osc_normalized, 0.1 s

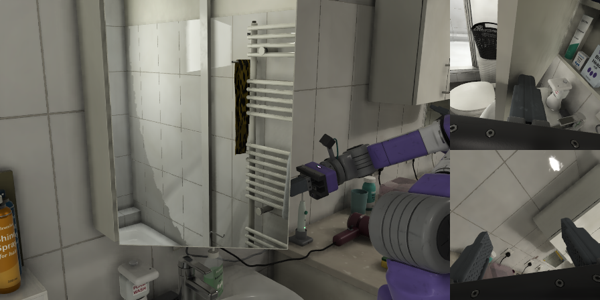R 660 -87 1326, 94 29 16, 0 -50 87, 94. L 319 362 1223, -40 89 -24, 91 41 0, 0. Camera -581 442 1530, 97 5 -23, 5 -100 0

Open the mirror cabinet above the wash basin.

[0.013, -0.006, -0.018, 0.100, -0.060, 0.025, -1.00, -0.129, 0.047, 0.022, -0.020, -0.013, 0.002, 1.00]
